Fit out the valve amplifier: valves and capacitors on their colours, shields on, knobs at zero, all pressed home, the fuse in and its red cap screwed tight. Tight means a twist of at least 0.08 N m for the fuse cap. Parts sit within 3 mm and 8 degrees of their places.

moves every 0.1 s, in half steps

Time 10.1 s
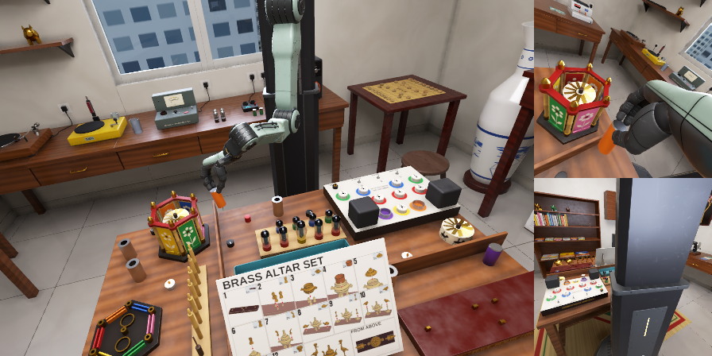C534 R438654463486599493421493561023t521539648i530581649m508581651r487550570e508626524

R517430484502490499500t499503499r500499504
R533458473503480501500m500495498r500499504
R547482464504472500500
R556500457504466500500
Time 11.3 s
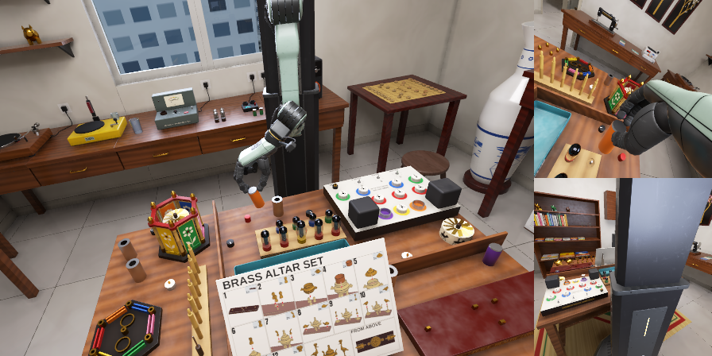C534 R478644441492599491401491493025t521537648i530583649m508580651r487549575e514627528

R595506466501464497500
R599506468501464497500
R600506472499464498500t501505499i500499500m500495499
R602508475499466498500t498502499i500498500m500495499
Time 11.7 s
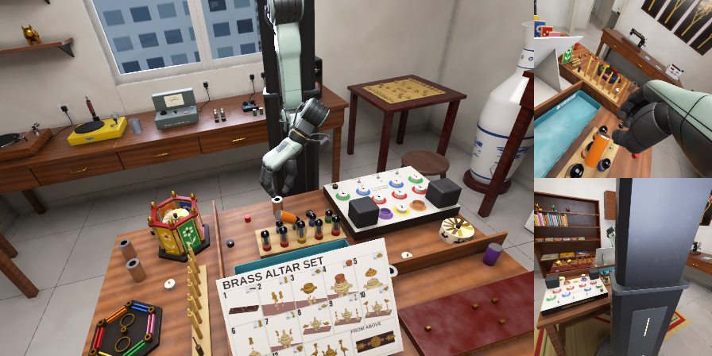C534 R500644434495599490406491466019t522542647i530583649m507577650r487549575e516627529

R605508481499468498500t497494501i500502500m501500500r500500503
R577506487498478496500t497497501i501499500m501498500r500500505
R530506493500490496500t498499502i501497501m500496501
Ri500497501r500500502
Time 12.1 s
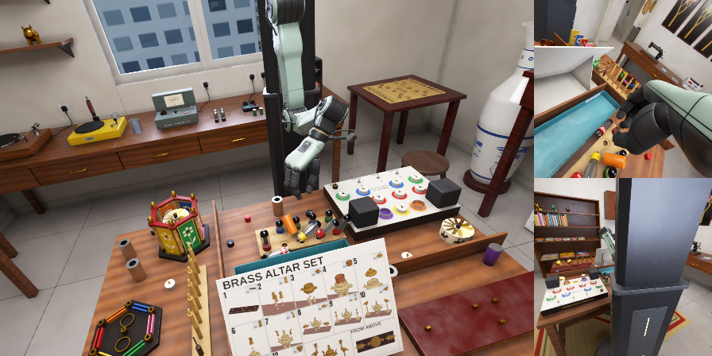C534 R516645431497599489413492451020t520539648i531582650m508574650r487549579e518627529

Rt500503500i500496500m500495500
Rt500505500i500494500m500494500
Rt500505500i500494500m500494500
Rt500504500i500495500m500494500
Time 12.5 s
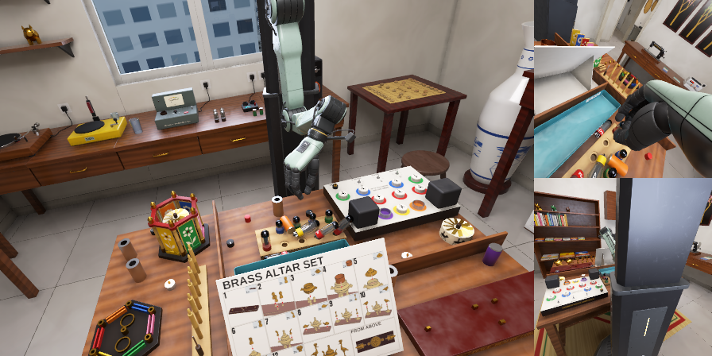C534 R516645431498599489413493451009t519544649i531576650m508566650r487549580e517627529

Rt500505500i500494500m500495500
Rt500503500i500494500m500500499
R501504497500496500500t500495500i500499500m500509500
R504504498501492502500t500490500i500504500m500513500
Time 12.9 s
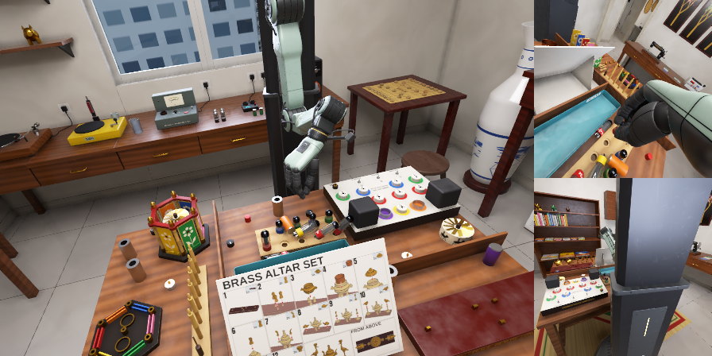C534 R516645431498599489414493450002t520547649i531570650m508565650r487549580e517627530

R508506498504482503500t500487500i500509500m500514501
R512510498504472503500t500487500i500511500m500512500
R514510497504468503500t500488500i500511500m500511500
R516510496503464501500t500491500i500508500m500508500
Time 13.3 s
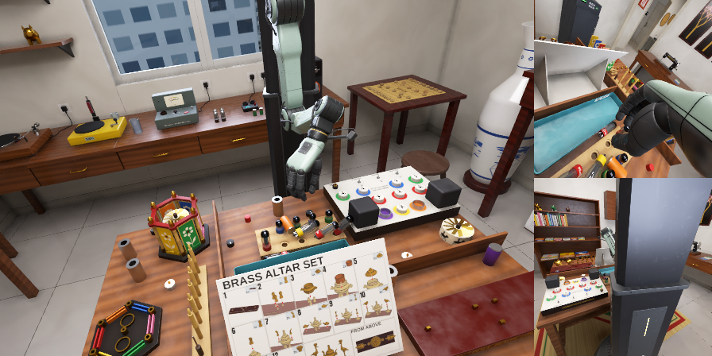C534 R518646432498600491425492434031t519531649i531582650m508581650r487549580e516627533

R516512496503462501500m500505500
R516512496504464503500
R517512498504464503500
R517512498503462501500
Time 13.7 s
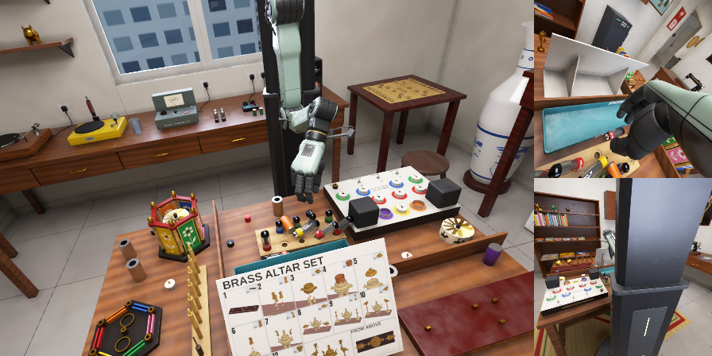C534 R522648431498600494447494415041t519526649i531586650m508586650r487549580e515627537

R514510497503462501500
R515510499503464501500
R515512499503464501500
R516512496503464501500
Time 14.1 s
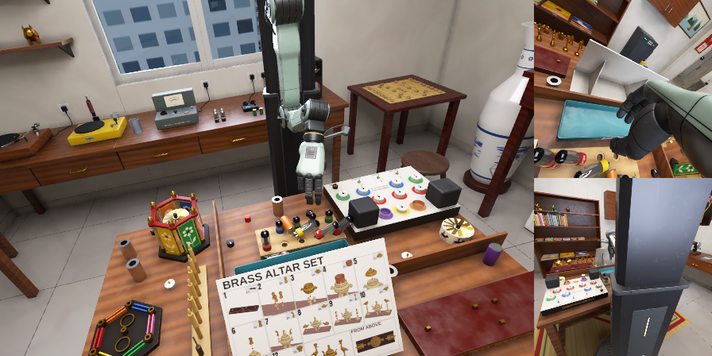C534 R526649432499600495474495404041t519526649i531586650m508586650r487549580e514627540

R516510496503464501500
R517510498504464498500
R516510496504464498500
R516510496503462501500
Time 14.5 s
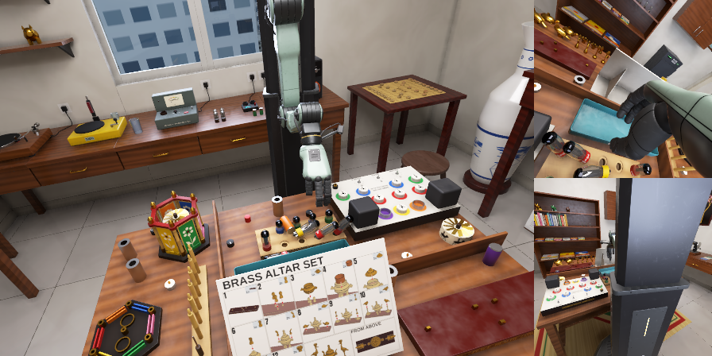C534 R529651431500600498502498400041t519526649i531586650m508586650r487549580e514627540

R514510497503464501500
R514512497504466498500
R512510498504472498500
R508506498502482499500
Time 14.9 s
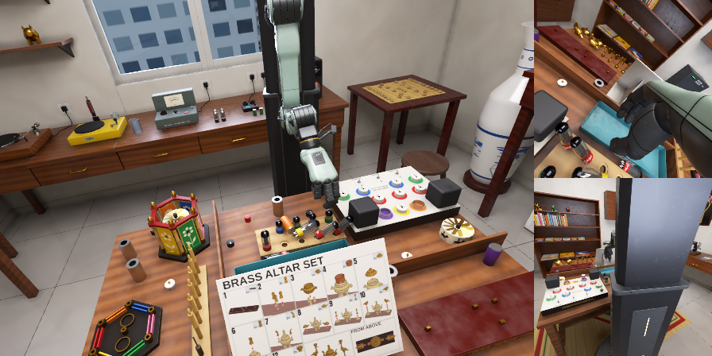C534 R533653431500600500528500404041t519526649i531586650m508586650r487549580e515627537

R505506497500490500500
hold
hold
R499504498t500501500i500499500m500498500
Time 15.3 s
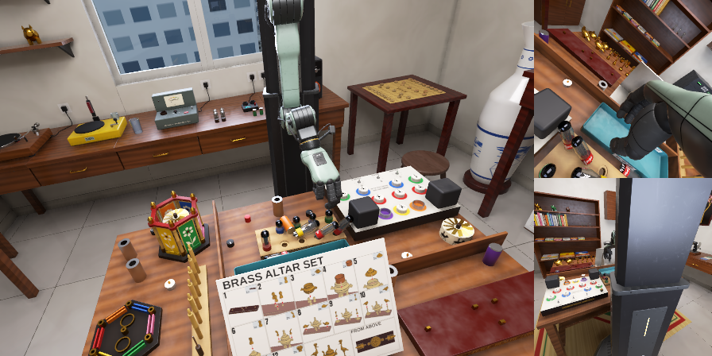C534 R533653431500600500532500405041t519526649i531586650m508586650r487549580e515627537

R503514501500502504500
R506528503500504509500
R514546509498508517500
R521564514495512525500
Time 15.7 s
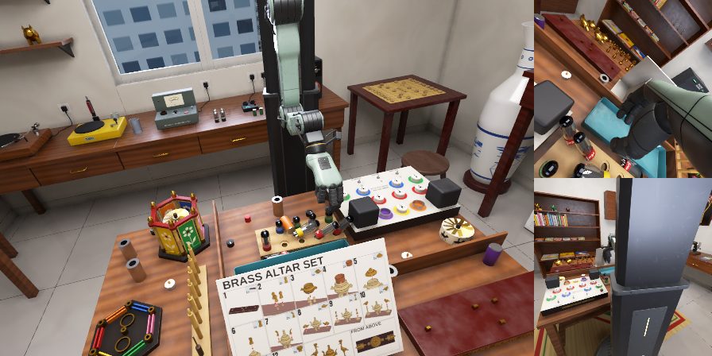C534 R535660433490599499527502404039t519527649i531585650m508585650r487549580e514627540

R523576517494512528500
R523578517493512529500
R523576517492512527500
R522570516493512524500
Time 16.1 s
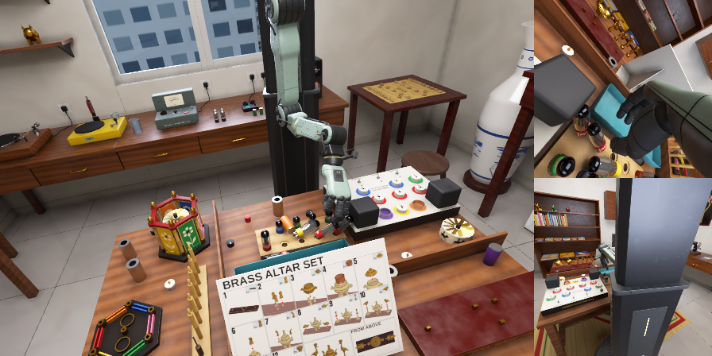C534 R539676437468595496517501402039t519527649i531585650m508584650r487549580e512627545

R516552509494508519500
R510534506495504512500
R505518502498502505500
hold
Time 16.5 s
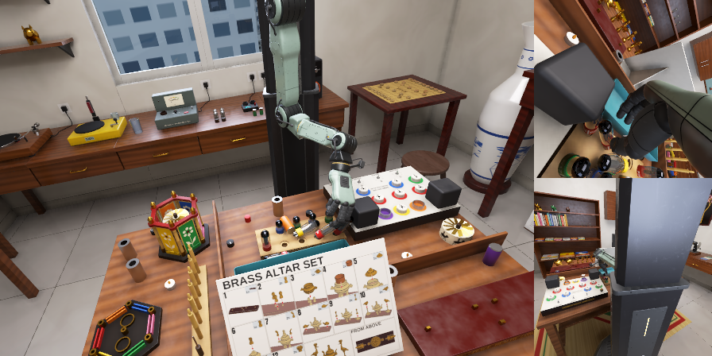C534 R541682439460592494514500401039t519527649i531585650m508584650r487549580e512627544

hold
hold
R498514496498504505500t500501500i500499500
R497528495499508512500
R500544496500506509500
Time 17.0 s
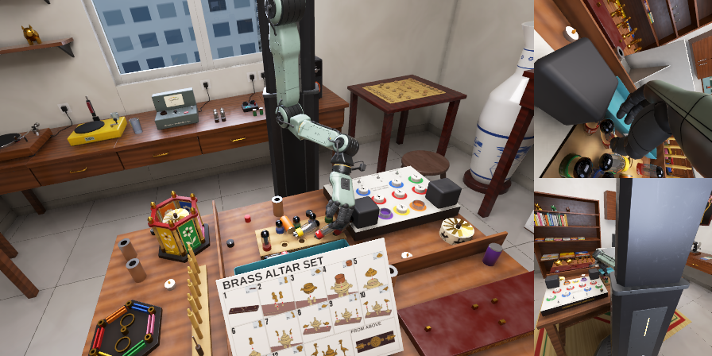C534 R540685438456590495511500401038t519528649i531584650m508584650r487549580e513627542

R499552498
R499542498
R499526498
R499514498
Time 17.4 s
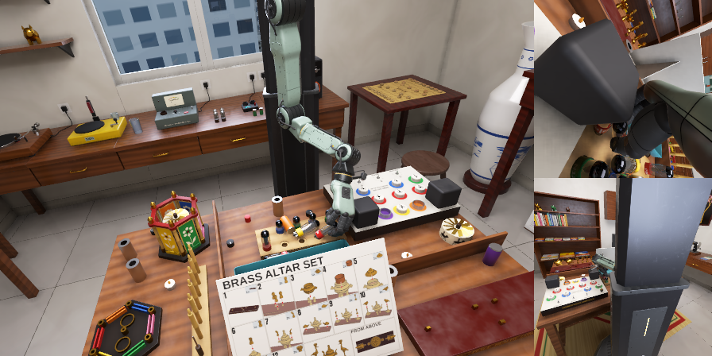C534 R540693438455589496510500400037t520528649i531584650m508584650r487549580e513627540

hold
hold
Rt500503500i500497500m500498500
Rt500506500i500494500m500494500
Ri500494500
